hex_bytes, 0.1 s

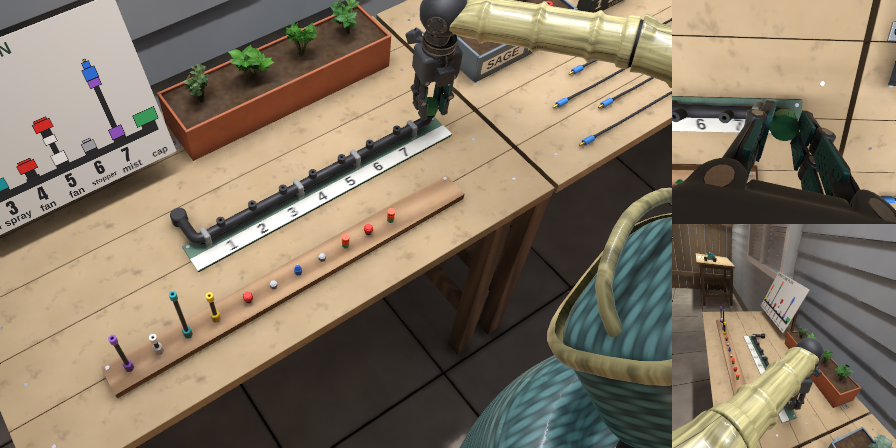R 188 1081 1045, 0 100 0, 95 0 32, 32. Camera 1159, 0 82 57, 100 0 0

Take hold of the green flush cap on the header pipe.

8007FC800801800A72FFF
